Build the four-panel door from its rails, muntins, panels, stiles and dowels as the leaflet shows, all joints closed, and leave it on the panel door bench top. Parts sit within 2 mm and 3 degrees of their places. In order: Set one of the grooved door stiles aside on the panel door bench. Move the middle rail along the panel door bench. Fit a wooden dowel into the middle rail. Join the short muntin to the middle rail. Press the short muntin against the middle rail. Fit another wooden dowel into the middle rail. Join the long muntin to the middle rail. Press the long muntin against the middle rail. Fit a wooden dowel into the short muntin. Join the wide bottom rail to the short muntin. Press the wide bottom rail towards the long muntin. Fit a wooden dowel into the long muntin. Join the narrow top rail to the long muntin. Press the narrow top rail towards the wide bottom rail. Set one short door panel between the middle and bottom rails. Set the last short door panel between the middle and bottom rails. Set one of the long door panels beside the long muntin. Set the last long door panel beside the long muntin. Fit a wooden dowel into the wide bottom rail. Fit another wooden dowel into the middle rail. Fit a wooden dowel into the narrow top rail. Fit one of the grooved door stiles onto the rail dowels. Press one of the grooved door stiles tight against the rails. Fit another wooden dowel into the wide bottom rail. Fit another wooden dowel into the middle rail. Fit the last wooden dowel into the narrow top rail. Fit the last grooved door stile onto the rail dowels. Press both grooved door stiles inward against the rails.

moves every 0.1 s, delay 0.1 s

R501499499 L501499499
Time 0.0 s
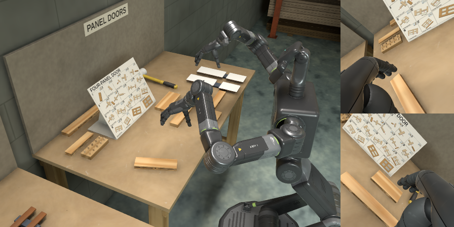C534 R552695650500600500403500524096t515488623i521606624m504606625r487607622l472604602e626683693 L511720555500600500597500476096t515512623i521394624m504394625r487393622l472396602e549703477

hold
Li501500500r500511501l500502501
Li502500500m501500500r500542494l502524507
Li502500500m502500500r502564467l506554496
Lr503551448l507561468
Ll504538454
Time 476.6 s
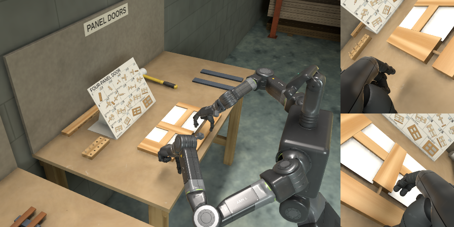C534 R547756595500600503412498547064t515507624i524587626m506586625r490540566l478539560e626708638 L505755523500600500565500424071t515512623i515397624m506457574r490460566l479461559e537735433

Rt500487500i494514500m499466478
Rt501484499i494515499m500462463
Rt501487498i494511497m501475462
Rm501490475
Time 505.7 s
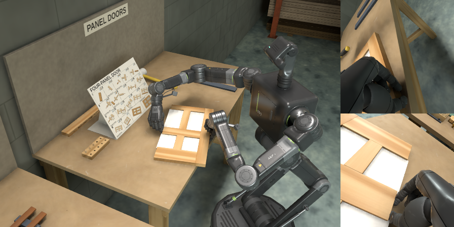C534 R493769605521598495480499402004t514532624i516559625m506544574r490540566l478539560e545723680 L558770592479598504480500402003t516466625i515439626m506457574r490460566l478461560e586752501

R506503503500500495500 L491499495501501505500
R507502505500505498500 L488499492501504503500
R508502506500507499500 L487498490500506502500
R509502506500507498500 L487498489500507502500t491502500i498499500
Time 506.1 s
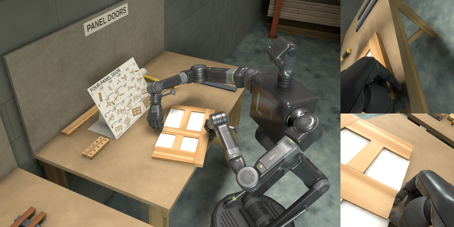C534 R492769608524597493475499403003t515534624i516560625m506544574r490540566l478539560e546723681 L556770590476597507474501403004t516466624i515439626m506456574r490460566l478461560e587752498

R509502505500506498500 L488498489500507502500
R509502504500506498500 L487498489501506502500t490502500
R509502504500506498500 L488498490501506502500
R509502504500506498500i500501500 L488498490500507503500
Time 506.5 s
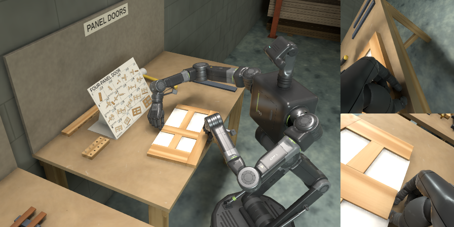C534 R492769611523597491466499406003t515533624i516560625m506544574r490540566l478539560e548723684 L554770586477597510465501406003t516466624i515439626m506456574r490460566l478461560e587750497

R509502504500506498500 L488498491500507503500i498500499
R509502503500506498500 L489498492501506502500
Rt506496501
L494498499
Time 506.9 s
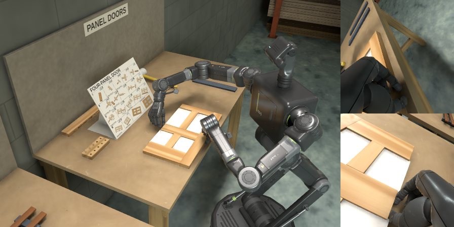C534 R493770614523597489456500410003t515533624i516560625m506544574r490540566l478539560e552722689 L552770583478597512456501410003t516466624i515439625m506456574r490460566l478461560e587749495

Lt490503500i499501500
Ri500501501
Rt507493501i500503501 Lt489506500i498499500
R505502497t506488501i499509501 L497498499t489512499i497493499
R502501498t506486500i499511500 L500497498500499502500t489514499i497492500
R499496500t506486500i499512500 L503492497t489515499i497491500
R496489502t505488500i500510500 L506486496t491511499i498493500
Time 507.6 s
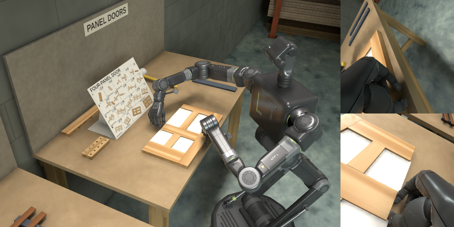C534 R493770614524596489457500410009t516530624i515563625m506544574r490540566l478539560e551722688 L552770583477597512457501410010t514471624i515435625m506456574r490460566l478461560e587749495

R495480503t504488501 L507479495i500499500
R496474502t501492501i499505501 L507474496t497502499i501502500
R497474501t496503501i500497501 L506475497t505496501
R498479501t495507500i500495500 L504480498t508493501
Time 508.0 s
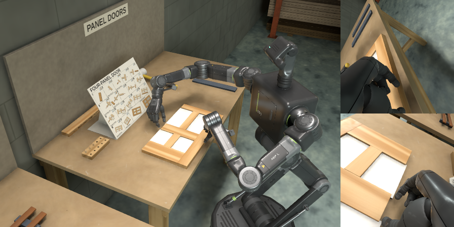C534 R491763615524596489458500409026t521518624i515573625m506544574r490540566l478539560e550721687 L554763581476596512457500410023t506481623i515430625m506457574r490460566l478461560e586746493

R499487500t495508500i500495500 L503488498t508493501
L502494499i500501500
R501498499
Rt500501500
